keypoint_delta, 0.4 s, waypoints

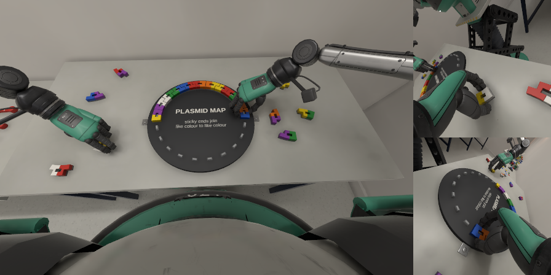R 132 417 305, -1 100 1, -99 -1 -11, 25, tips 15 27 124, 24 67 125, 6 67 125, -10 43 56, -22 42 51. L -328 428 185, 0 100 0, -91 0 42, 41, tips 15 -19 125, 23 -75 126, 6 -75 125, -10 -40 66, -22 -39 60. Base. Head -2 58. Camera 444, 0 90 44, 100 0 0

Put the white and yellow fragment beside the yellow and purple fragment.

R500501500506500500495500499t500498500i500503500m500503500r500500500l501499501 L500500500526500489474500512t501488498i500509500m500507499r500500499l501500500 B500500500
